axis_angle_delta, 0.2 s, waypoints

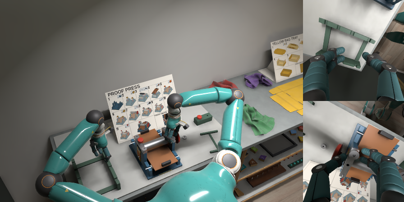R 386 -174 163, 0 -1 -100, -35 94 -1, 32, tips 0 -25 144, 12 27 147, -12 22 145. L 454 184 181, -1 -1 -100, -98 -20 1, 42, tips 0 30 146, 12 -29 146, -12 -29 146. Base. Camera -372 443 1177, 65 -42 -63, -54 -84 0

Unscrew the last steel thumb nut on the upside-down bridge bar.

right position: -0.1 0.0 -0.2; rotation: 0.03 -0.01 -1.00 20.0; gripper: 3.7; thumb: 0.0 -0.3 0.1; index: 0.0 -0.1 0.0; middle: 0.0 0.3 0.0
left position: 0.0 0.0 0.0; thumb: 0.0 0.0 0.0; middle: 0.0 0.0 0.0
base: 0.0 0.0 0.0
